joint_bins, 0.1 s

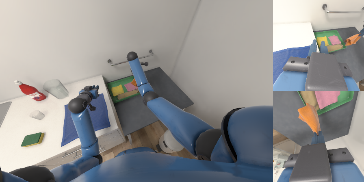R joints -13 51 65 -17 -111 -87, 699 -142 1028, 12 -26 -96, 99 6 11, 3. L joints 2 4 139 9 -81 -6, 557 197 1107, 88 -13 -47, -14 -99 0, 16. Torso joints 677. Base. Head -10 52. Camera 104 -13 1596, 60 -11 -79, -17 -98 0

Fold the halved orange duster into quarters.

128 126 133 128 129 114 12 128 128 128 128 128 128 43 128 128 128 128 128 128
